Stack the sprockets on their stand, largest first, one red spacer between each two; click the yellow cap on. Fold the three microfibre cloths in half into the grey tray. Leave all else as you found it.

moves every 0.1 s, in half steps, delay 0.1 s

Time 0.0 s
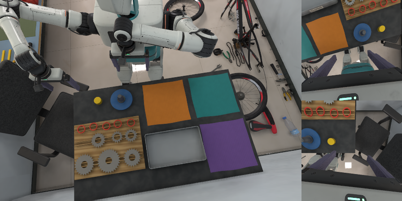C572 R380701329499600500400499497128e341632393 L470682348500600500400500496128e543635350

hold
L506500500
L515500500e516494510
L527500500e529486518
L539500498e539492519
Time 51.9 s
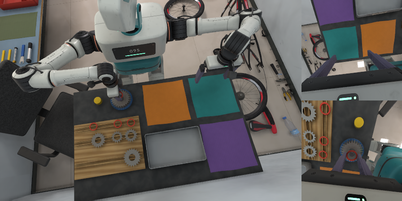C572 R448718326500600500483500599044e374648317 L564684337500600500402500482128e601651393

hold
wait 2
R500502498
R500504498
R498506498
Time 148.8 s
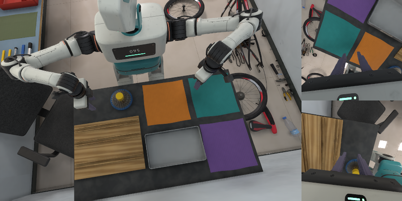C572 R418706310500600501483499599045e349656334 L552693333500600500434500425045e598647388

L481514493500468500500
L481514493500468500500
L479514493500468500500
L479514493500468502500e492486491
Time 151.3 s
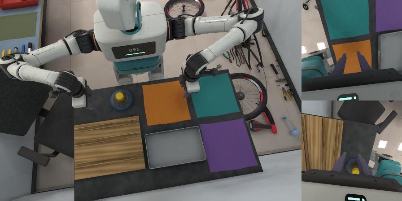C572 R418701310500600501483499599045e349649335 L535699328500600500517500401045e591632378

R500452500e500456500 L500454500500500500500e500458500
R500458500e500458500 L500458500e500458500
R500464500e498460500 L500464500e500460500
R500476500e498468500 L500476500e502466500
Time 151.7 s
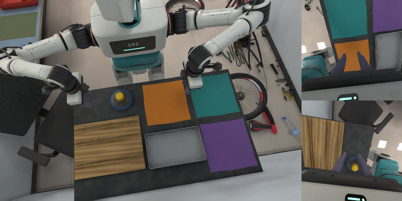C572 R418692310500600501483499599045e350642334 L535690328500600500517500402045e591625378

hold
hold
hold
hold
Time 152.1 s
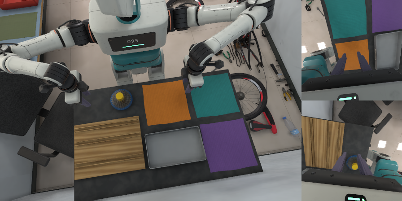C572 R418689310500600501483499599045e349638335 L535687328500600500517500402045e592621378

hold
B498500500
B489500500
B475500500
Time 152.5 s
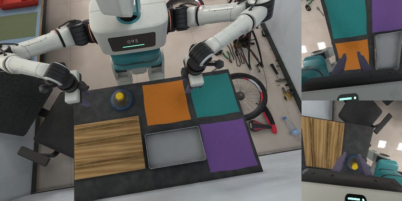C572 R417689311500600501483499599045e349638336 L535687329500600500517500402045e591621379

B461500500
B450500500
B443500500
B441500500
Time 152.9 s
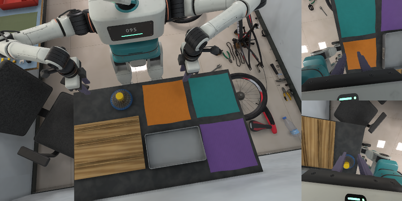C572 R414689331500600501483499599045e345638356 L531687350500600500517500402045e588621399

B443500500
B449500500
B459500500
B472500500
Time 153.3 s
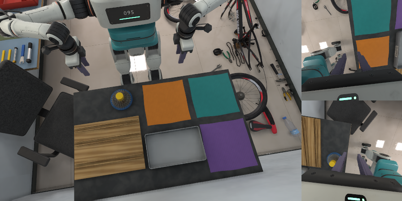C572 R410688354500600500483500599045e341638378 L527687372500600500517500402045e584621422

B487500501
B498500503
B502500508
L500500498 B501500516
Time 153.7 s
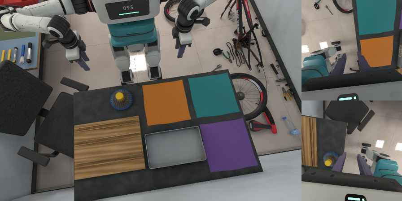C572 R410689356500600501482499598045e342638380 L528687376500600500519500402045e584621426

B500500524
B499500532
R502500500500498500500 L502500500 B499500539
B499500546
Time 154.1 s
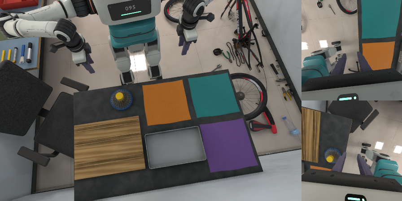C572 R418689353500600501474499597045e346638373 L533687381500600500526500403045e585621434

B500500552
L500500502 B500500558
B500500563
R502500500 B500500568
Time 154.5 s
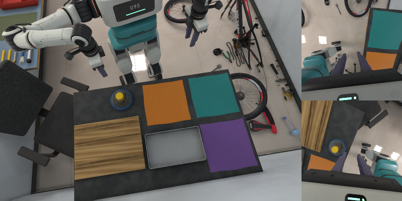C572 R434689348500600501458499591045e360638357 L544687395500600500541500409045e586621454

B500500573
L502500500 B500500576
B500500579
R500500500 B500500581
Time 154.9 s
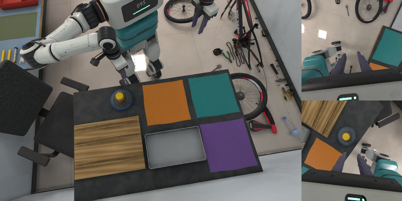C572 R461689345499600501436499577045e390638333 L555687419500600500563500422045e580621490

B500500582
B500500583
B500500583
B500500582
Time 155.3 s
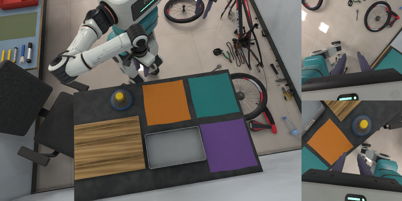C572 R488689350499600500419499559045e421638320 L560687444500600500581500441045e566621519

B500500580
B500500578
B500500575
B500500571
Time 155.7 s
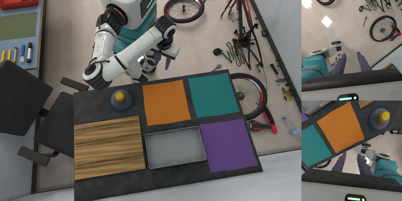C572 R511689360499600500407499538045e453638315 L559687469500600500592500462045e547621543

B500500566
B500500561
B500500556
B500500551
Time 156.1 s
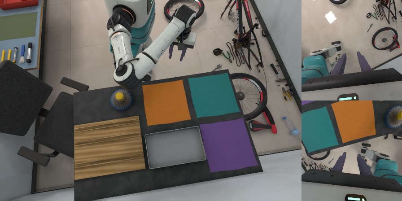C572 R527689372499600500402499520045e479638317 L553687488500600500598500480045e528621558

R499500498 B500500544
L499500498 B500500537
B500500529
B500500522
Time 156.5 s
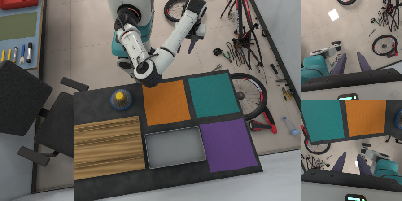C572 R535689379499600500400499509045e492638320 L549687498500600500600500490045e517621565

L502500499 B500500514
R499500498 B500500506
B506500501
L499500498 B518500500
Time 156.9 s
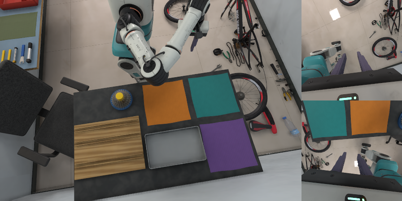C572 R538689382500600500400500506045e498638321 L548686501500600500600500494045e513621567

B533500500
B545500500
B554500500
B559500501
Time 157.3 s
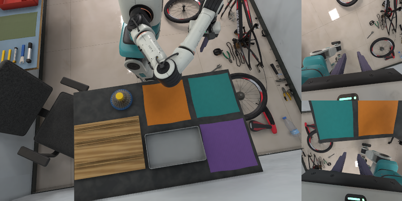C572 R553689381500600500400500506045e510638320 L563687499500600500600500494045e525621566

B559500501
B554500500
B546500500
B535500500
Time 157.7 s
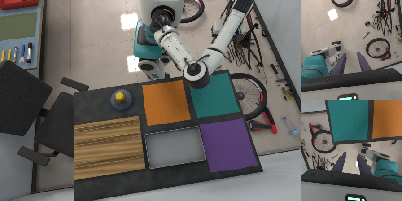C572 R580689379499600500400499506045e540638319 L590687498500600500600500494045e555621564

B521500500
B507500499
B501500495
B502500488
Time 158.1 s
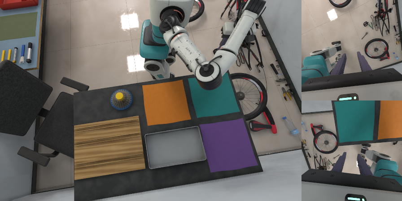C572 R585689379499600500400499506045e545638318 L595687497500600500600500493045e561621564

B506500480
R504502498500502500500 B510500472
L502500499 B512500464
B514499457
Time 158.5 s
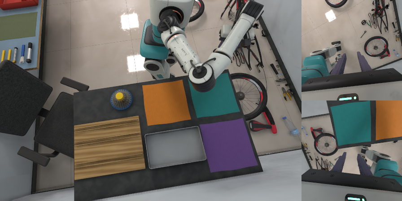C572 R583689372499600500401500515045e538638315 L603687489500600500599500485045e574621558

L501500497 B516499451
R499500498 B518499445
B519499439
B521499434
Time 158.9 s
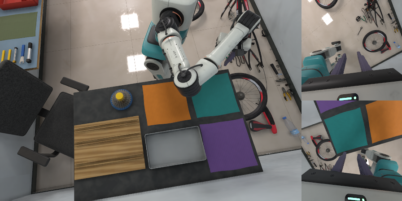C572 R578689361499600500404500529045e527638311 L614687474500600500596500472045e592621549

B522499429
B524499426
B525498423
B525498420
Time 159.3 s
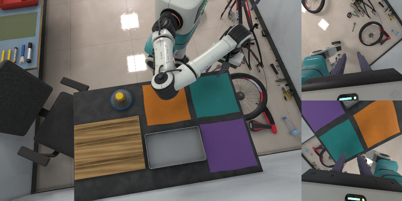C572 R565689344500600500414500552045e502638308 L629687444500600500586500449045e628621519

B525498418
B526498417
B526498417
B526498418
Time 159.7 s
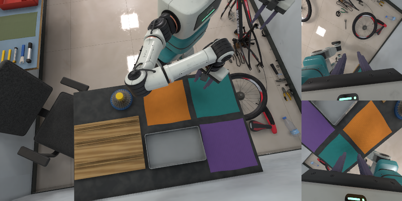C572 R548689330500600500430500571045e478638312 L635687412500600500570500429045e653621484

B526498419
B525498421
B524498424
B523498427
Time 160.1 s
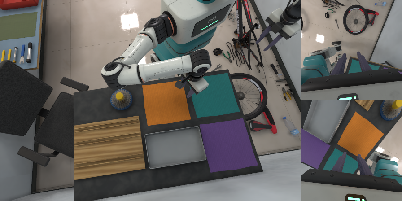C572 R530689321500600500449500586045e457638320 L633687379500600500551500414045e668621446

B522499431
B520499436
B518499442
B516499447
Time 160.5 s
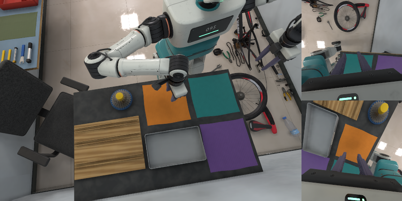C572 R513689317500600500467500594045e441638331 L626687354500600500533500406045e673621412

B515500453
B513500460
B510500468
B508499475
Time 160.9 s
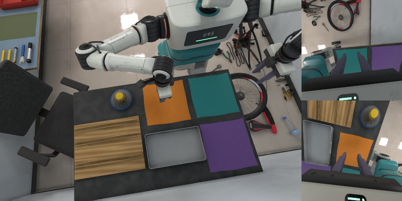C572 R502689317500600500479499598045e433638339 L619687339500600500521500402045e673621391

R500500502 L500500502 B505500483
R502500500 L502500502 B503500491
hold
hold
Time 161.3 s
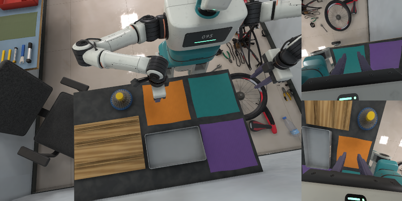C572 R500689317500600500482500598045e431638341 L617687335500600500518500402045e673621385

hold
hold
hold
E507504
E528514
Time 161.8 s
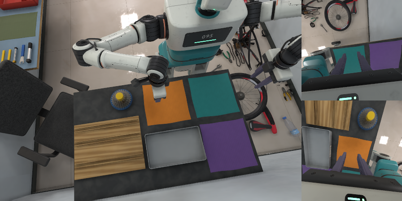C572 R500689317500600500482499598045e431638341 L617687336500600500518500402045e673621386

E555528
E573537
E569536
E546524
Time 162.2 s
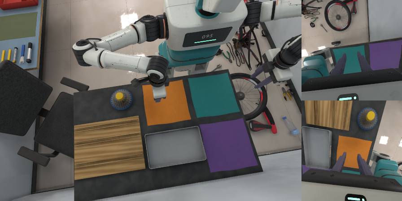C572 R500689317500600500482499598045e431638341 L617687336500600500518500402045e673621386

hold
hold
hold
hold
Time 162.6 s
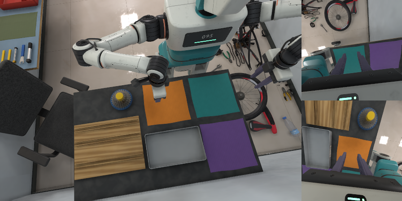C572 R500689317500600500482499598045e431638341 L617687336500600500518500402045e673621386

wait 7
R498504500 L492502498
R496508501 L484506499
R493512503 L472510499
R491516502 L462514497
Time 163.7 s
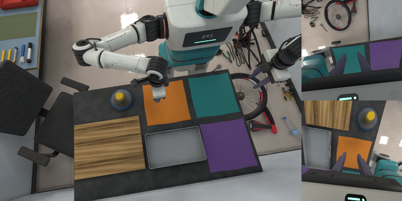C572 R499690317500600500482499598045e430639342 L614688335500600500518500402045e672620383

R489522502 L452518495
R487526502 L442522495
R483532503 L430526493e458478453
R481536504500500498500 L420528493500500502500e449476447
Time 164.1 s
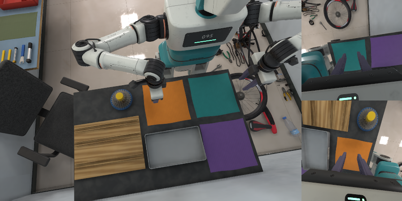C572 R496696318500600501482499598045e428642344 L601693334501600500518500402045e664616374

R481538504 L416530492e444482442
R481538504 L416530492499502504500e440488442
R483538505500502498500 L416530492
R483540505 L414530492
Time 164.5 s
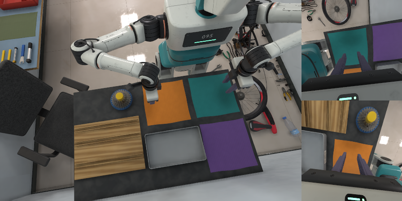C572 R492704319501600501483499598045e424647349 L583699333500600500517500401045e650613361

R483540505 L414530492
R485540503 L414530492499500504500
R487540504498500498500 L416532492e426504459
R489540502 L416532492
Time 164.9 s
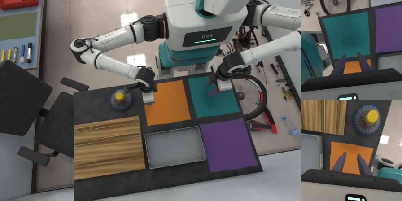C572 R489713320502600501483500599045e421651353 L564706331498600500517500401045e633613350

R489542502 L416532492
R494542501 L418534492
R496542501500500498500 L426544492499502504500
R498542502 L436556494
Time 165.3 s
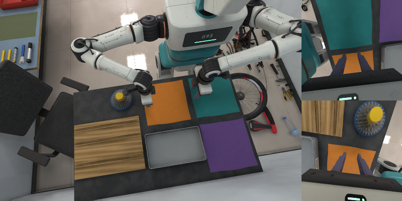C572 R487723320503600501483500599045e419654356 L546714330498600500517501401045e616618343

R498538500 L458562496
R500532500 L478560498498500502500
R500526500 L492552498
R500520500 L498544500e483514495
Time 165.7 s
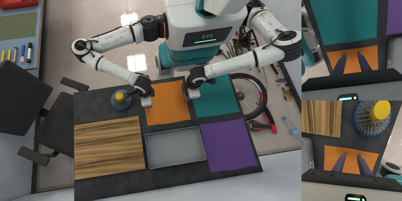C572 R487730320503600501483500599045e419655356 L540727329497600500516500401045e608625339

R500514500 L500532498e491510496
R500510500 L500520500e494508497
L500510500
R500502500
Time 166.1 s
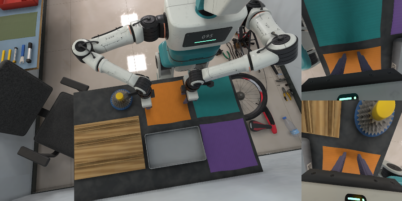C572 R487732320503600501483500599045e419656355 L540732329497600499516500401045e606626338

hold
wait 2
R500504500 L500504500
R500512500 L500514500
R500516500 L500518500
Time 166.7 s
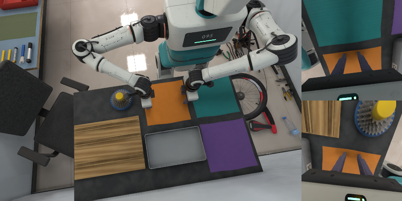C572 R487734320503600501483500599045e420656355 L540734329497600499516500401045e606627338

R502516500 L500518500
R502512500 L500514500
R500508500 L500512500
hold
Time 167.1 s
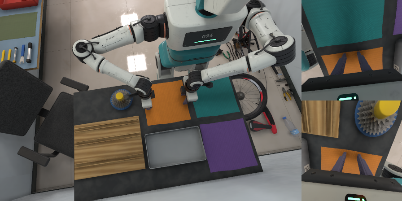C572 R487735320503600500483500599045e420657355 L540735329497600499516500401045e605628337

L500508500
R500506500
R500504500 L500506500
hold
hold
R500504500500500498495 L500506500500500500495
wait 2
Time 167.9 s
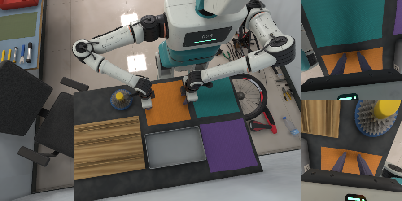C572 R487735320503600500483500599045e420657355 L540735329497600499516500401045e605628338

hold
hold
hold
R500504500500500500494 L500506500500500500494
